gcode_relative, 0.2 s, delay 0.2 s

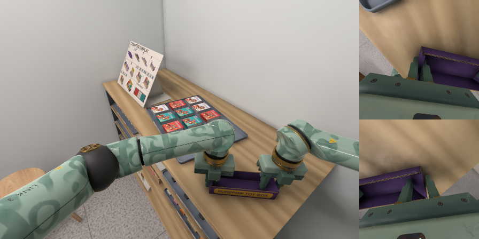R 500 -235 24, 1 1 -100, 2 -100 -1, 32. L 493 -50 19, 0 0 -100, 2 -100 0, 8. Base. Head 7 36. Camera 163 11 513, 80 10 -60, 12 -99 0

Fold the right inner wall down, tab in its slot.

T1 G91 G1 X1.0 Y-4.6 Z1.1 A0.2 B-0.1 C0.0 S18.2
T2 G91 G1 X0.0 Y0.0 Z0.0 A0.0 B0.0 C0.0 S7.6
